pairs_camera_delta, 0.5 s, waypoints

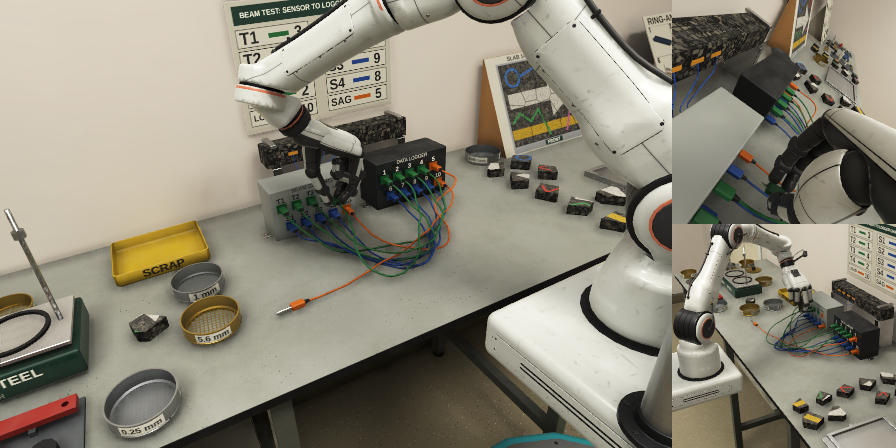R -3 -63 979, 6 86 51, 88 -29 37, 9, tips 21 51 177, 33 81 178, 9 81 178, -14 61 79, -31 60 72. Base. Camera 539, -9 -87 -49

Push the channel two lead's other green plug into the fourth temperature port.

position x=+0 y=+7 z=+33 rotation rx=+0.8 ry=+3.1 rz=+1.3 grip=-9 thumb thumb_x=+3 thumb_y=+30 thumb_z=-11 index index_x=-2 index_y=-14 index_z=-5 middle middle_x=-1 middle_y=-14 middle_z=-7 ring ring_x=+0 ring_y=+0 ring_z=+0 little little_x=+1 little_y=+0 little_z=+0 | base forward=+0 left=+0 turn_left=+0.0
